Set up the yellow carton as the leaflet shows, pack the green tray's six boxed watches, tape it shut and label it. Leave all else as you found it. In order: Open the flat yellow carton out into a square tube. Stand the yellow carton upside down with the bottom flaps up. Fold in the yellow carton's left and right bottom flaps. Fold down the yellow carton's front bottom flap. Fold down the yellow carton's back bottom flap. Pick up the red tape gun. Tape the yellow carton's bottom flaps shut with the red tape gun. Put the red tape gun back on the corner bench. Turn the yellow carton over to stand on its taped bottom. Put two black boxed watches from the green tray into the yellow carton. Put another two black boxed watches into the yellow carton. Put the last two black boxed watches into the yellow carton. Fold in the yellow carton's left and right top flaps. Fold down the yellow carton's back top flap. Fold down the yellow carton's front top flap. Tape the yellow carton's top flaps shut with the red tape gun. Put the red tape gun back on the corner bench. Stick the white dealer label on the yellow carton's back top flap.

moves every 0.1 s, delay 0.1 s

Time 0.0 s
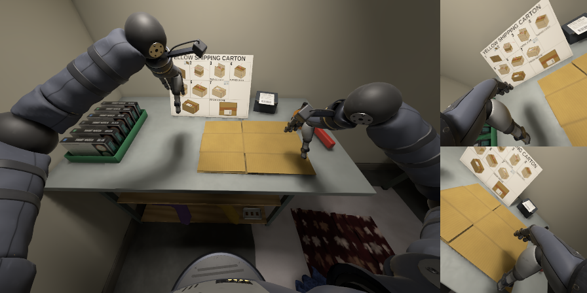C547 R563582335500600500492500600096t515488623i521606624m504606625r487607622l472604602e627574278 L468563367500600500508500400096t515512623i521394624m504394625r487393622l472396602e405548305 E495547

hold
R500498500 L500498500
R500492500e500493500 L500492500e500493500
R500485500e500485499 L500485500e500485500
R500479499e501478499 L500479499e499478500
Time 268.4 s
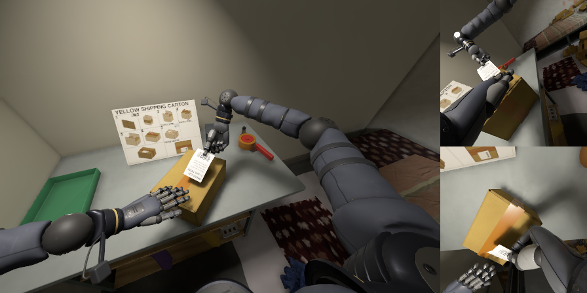C542 R488598352456536418516593532000t515541624i517552626m506545563r490543556l478541551e569560333 L457620301520596517427526437030t556396574i527356597m504347602r483355598l460377585e366550239 E481541

hold
hold
hold
R499500500
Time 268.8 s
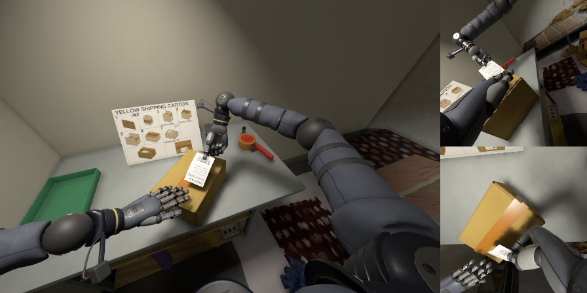C542 R488599350460536416515593533000t515541624i517552626m506545563r490543556l478541551e568561333 L457620301520596517427526437030t556396574i527356597m504347602r483355598l460377585e366550239 E481541

hold
R498500500
hold
hold
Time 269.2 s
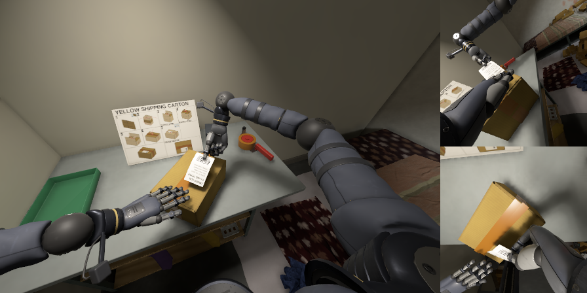C542 R488599350460536416515593533000t515541624i517552626m506545563r490543556l478541551e568561334 L457620301520596517427526437030t556396574i527356597m504347602r483355598l460377585e366550239 E481541

hold
R498508497498501496500 L506506514
R496515494495503492500 L512511527499500501500
R495519495495503491500 L512515528
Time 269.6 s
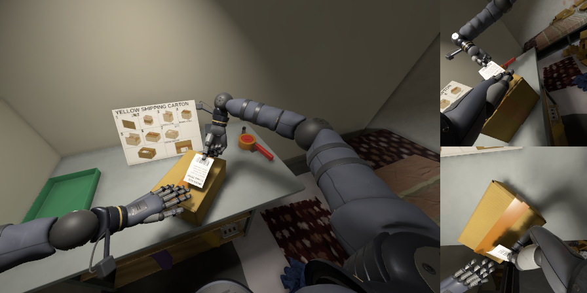C542 R487601349460536415519593531000t515541624i517552626m506545563r490543556l478541551e567561334 L458622305520596517427526437030t556396574i527356597m504347602r483355598l460377585e367551242 E481541

R496517497496503493500t503512496i502488495 L508515521500500500500
R498513497498502496500e495502500 L504515510
R499509498e498499500 L502514504
R500505499e498500501 L501515501
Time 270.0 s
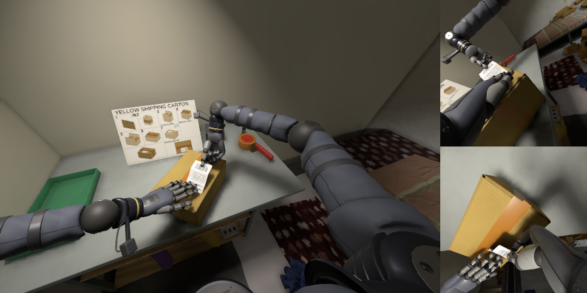C542 R486608348460535415528593525000t515541624i517553626m506545563r490543556l478541551e563563334 L462628312519597516427525437030t556396574i527356597m504347602r483355598l460377585e371556252 E481541

Rt502509497i501489496 L501515502
Rt501503499i501497499 L500510501i499502502
Rt500499500i500501500 Li499502502
Rt500497500i500503500 Li499502502
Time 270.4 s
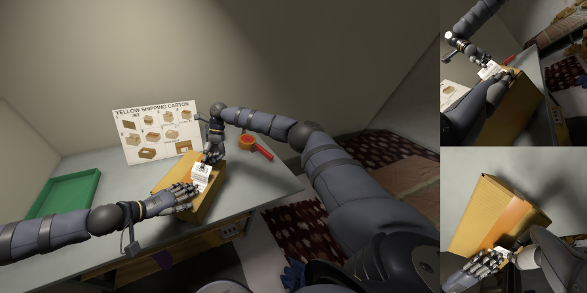C542 R486609348460535415528593525000t515541624i516553626m506545563r490543556l478541551e563563334 L462632313521596518427528438032t556396574i527355595m504343598r482353595l460377585e371561252 E481541

Rt500496500i499504500 Lm501504505r500503503
Rt500495500i499505500 L499505500m501504506r500503504
Rt500491500i499512499m500498503r500498503l500500503 Li499503503m501505506
Ri499512499m500497505r500499503l500499503 Li499504504m501506507
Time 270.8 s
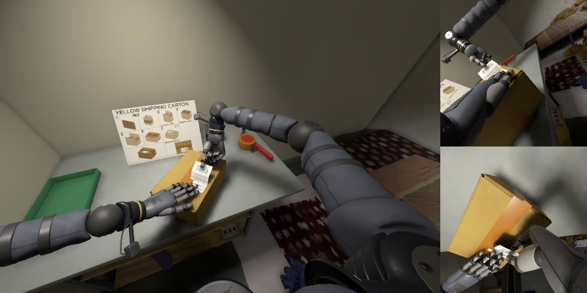C542 R486608348460535415528593525000t515537624i516557625m507545563r490543556l478541551e563563334 L462632313521596519427529438033t556396574i527354594m504343598r482353595l460377585e371561252 E481541

Rt500494500i499511499m500499507r500498506l501498506 Lm501507508r500504505
Ri499507500r500499503l501499504 Lr500503504
Rm500500504l500500503 Lm500508509
Ri499501501m500500502r500500502l500500502 Li499504504r500503503
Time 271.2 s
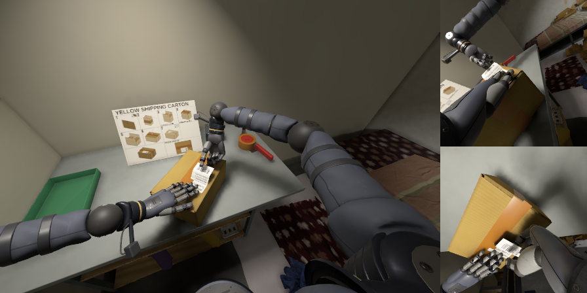C542 R486608348460535415528593525011t515530624i515569624m507543570r490541561l479540557e563563334 L462632313522596519427529438031t556396574i527356595m505344599r482354596l460377585e371561252 E481541

R501500502i499499501m500500502 Lm500509509r500504505
R504499508i499498501m500500502r500500502 Li499504504m500509510r500504504
R508497516i500497500r500500502l501500501 Li499504504r500503503
R514493520502500500500i500497500m500501502r500500502 Li499503504m500509510r500504504
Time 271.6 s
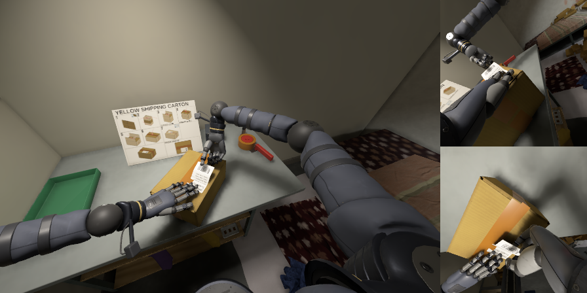C542 R487608350460535415528593525012t515529624i514569626m507542573r490541563l478540558e563563334 L462632313522596519427529438030t556396574i527357596m504345600r482355598l460377585e371561252 E481541

R520488522505500500500i501496500r500500502 L499507501r500503502
R529481522509500501500i500497500l500499501 L503507507i499503504m500509509r500503502
R536475522512500502500r500499501 L506508515i499503504m500509509r499502501
R540472522513500502500 L509508521r499502501
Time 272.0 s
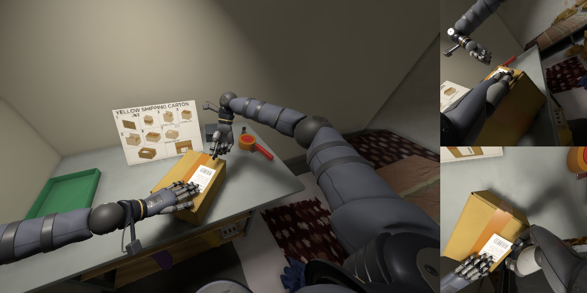C542 R497602359460542419527590534010t515529624i515565626m507543574r490541565l479539559e567559335 L464631315522595520427530438029t556396574i527358598m506347602r483357600l460377585e371562253 E481541

R539474522512500502500 L510509523i499501502r498501499
R524484515507500501500 L510509523r498500498
R508495506 L509509522i499501501m498507508r498499497
R499501502 L508510523i499503503m497507508r498498496
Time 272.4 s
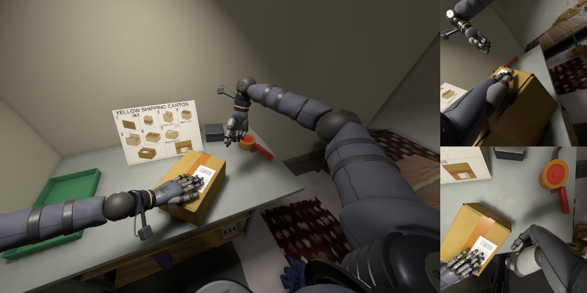C542 R509593366459553426525585546010t515529624i515564626m507543574r490540566l478539560e578553332 L467631324523595521427531439029t556396574i526358599m507347602r483356599l460377585e375562261 E481541

R499502503500500500500 L509510523i499502502m496507508r498497495
L510509523i500501501r498497494
L510509522m496508508r498496493
L509509522i500501501r499496492
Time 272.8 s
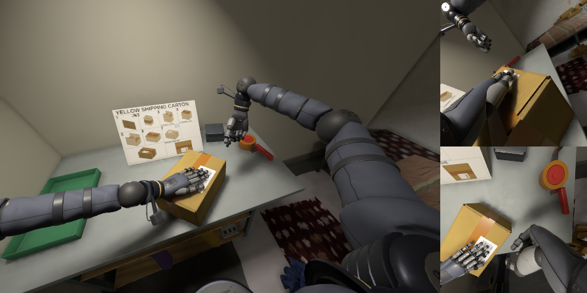C542 R509593366459553426525585547010t515529624i515564626m507543574r490540566l478539560e579553332 L471632333523595520427531439030t556396574i527356597m505346601r482355597l460377585e380561268 E481541

L508506521i499502502r499496493
L505494513m496509509r500497494
L500479502m497509510r501499499
L495469493r501500500
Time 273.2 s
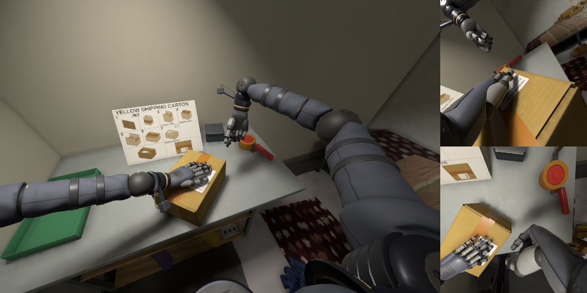C542 R509593366459553426525585546010t515529624i515564626m507543574r490540566l478539560e579553331 L474630338522596519427529438028t556396574i526357598m504350605r481352594l460377585e386557275 E481541

L491463485i501499499m500500499r501500500
R499499498 L483464474m502495495r501501501e487458478
L478466466m502493493r501502503
L475467462m502495495
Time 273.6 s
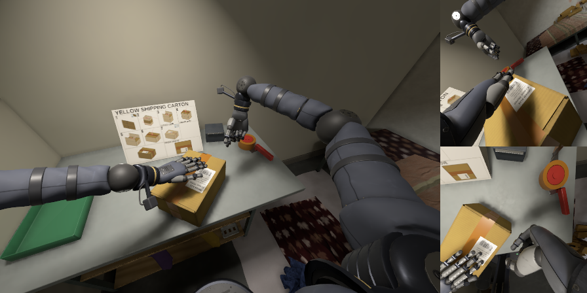C542 R509594366459553426525585546010t515529624i515564626m507543574r490540566l478539560e579553331 L468615330520597517427526437028t556397574i527357597m503350606r482353595l460377585e382542270 E481541

L477470464m501498497r500502502
R501500500 L486481477r500500499
L496493492r500499499
Lr499500500
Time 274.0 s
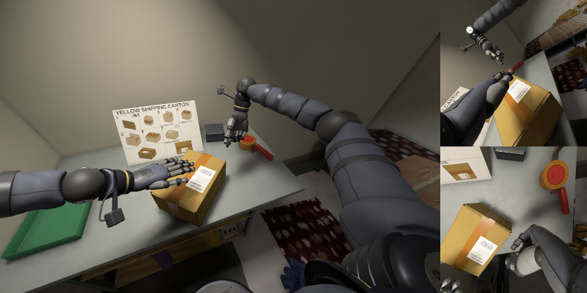C542 R509594366459553426525585546010t515529624i515564626m507543574r490540566l478539560e579553332 L461605319520597517427526437029t556397574i527357597m504347602r483355597l460377585e376528255 E481541

L501501501r500501501
hold
hold
R500499499
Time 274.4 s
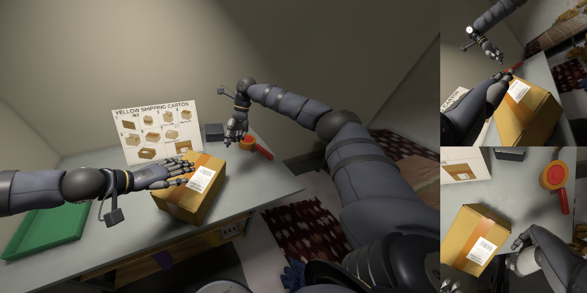C542 R509594366459553426525585546010t515529624i515564626m507543574r490540566l478539560e579553331 L461605319519597517427526437029t556396574i527357597m504347602r482355597l460377585e377527254 E481541

R501499499 L499500499
hold
hold
hold
